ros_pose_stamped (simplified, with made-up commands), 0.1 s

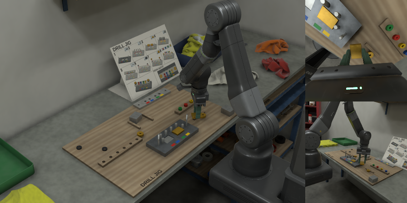R 434 -145 79, 0 0 -100, 75 -66 0, 34. Base. Camera -458 1136 1163, 56 -62 -55, -74 -68 0
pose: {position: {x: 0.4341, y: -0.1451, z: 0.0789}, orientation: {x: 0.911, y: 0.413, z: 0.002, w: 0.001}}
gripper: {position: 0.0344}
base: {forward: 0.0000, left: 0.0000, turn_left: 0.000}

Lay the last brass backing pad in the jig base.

pose: {position: {x: 0.4353, y: -0.1257, z: 0.1208}, orientation: {x: 0.881, y: 0.472, z: -0.001, w: 0.001}}
gripper: {position: 0.0244}
base: {forward: 0.0000, left: 0.0001, turn_left: 0.000}
